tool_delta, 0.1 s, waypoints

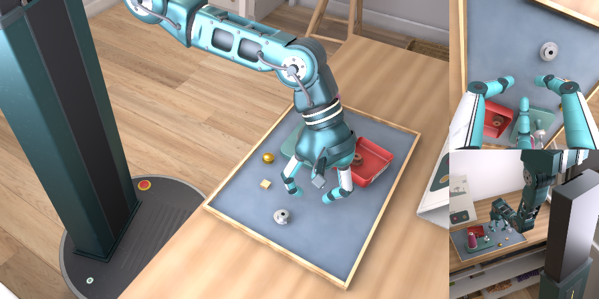R 161 558 447, 0 100 0, -68 0 73, 42, tips 0 -29 153, 25 15 152, -26 15 153. Base. Camera 1368, 0 72 70, 100 1 0

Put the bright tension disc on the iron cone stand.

R502501492501500500503t500498499i502501500m498501500 B500500500
